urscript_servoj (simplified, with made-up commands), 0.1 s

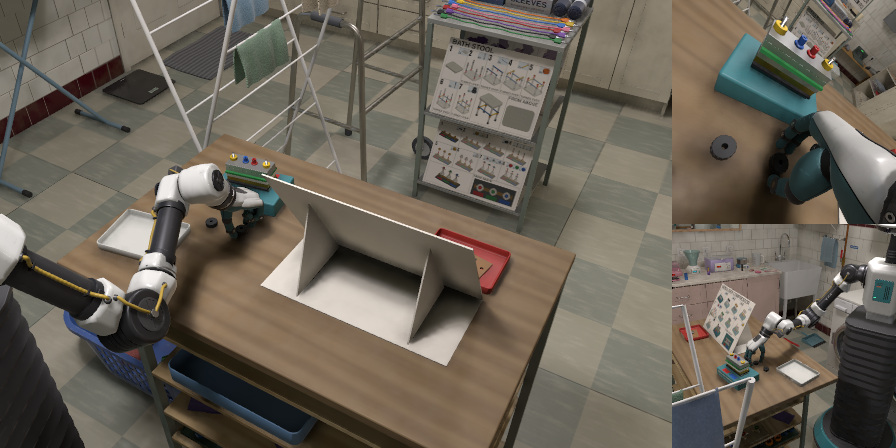R joints 11 33 96 14 -73 33, 491 -462 19, 0 0 -100, 87 -49 0, 36, tips 14 22 124, 24 72 125, 6 72 126, -10 40 66, -21 39 59. Torso joints 360. Base. Camera -612 -786 993, 76 7 -65, 9 -100 -1
servoj([0.1988, 0.5830, 1.6755, 0.2507, -1.2788, 0.5719])
rq_move(160)
set_thumb([0.014, 0.022, 0.124])
set_index([0.024, 0.072, 0.125])
set_middle([0.006, 0.072, 0.126])
set_ring([-0.010, 0.040, 0.066])
set_little([-0.021, 0.039, 0.059])
set_torso([0.360])
set_base([0.000, 0.000, 0.0000])

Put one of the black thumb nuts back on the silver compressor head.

servoj([0.1969, 0.5833, 1.6761, 0.2501, -1.2777, 0.5727])
rq_move(187)
set_thumb([0.015, 0.028, 0.124])
set_index([0.024, 0.067, 0.125])
set_middle([0.006, 0.067, 0.126])
set_ring([-0.010, 0.040, 0.065])
